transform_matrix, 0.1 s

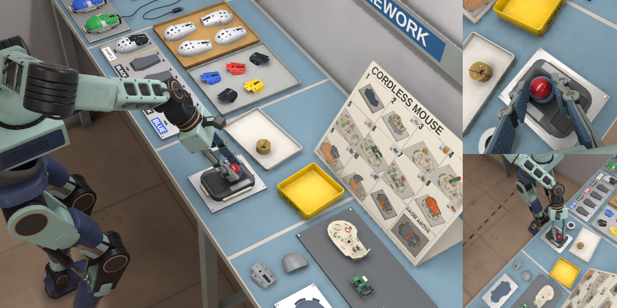R 432 -342 58, 42 -36 -83, -64 -77 1, 38. Camera -140 -1243 1334, 35 56 -75, 85 -53 0
matrix: 0.644 -0.638 0.423 0.432 -0.527 -0.770 -0.359 -0.342 0.555 0.008 -0.832 0.058; gripper: 0.038

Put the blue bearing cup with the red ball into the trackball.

matrix: 0.644 -0.638 0.423 0.432 -0.527 -0.770 -0.359 -0.342 0.555 0.008 -0.832 0.057; gripper: 0.055
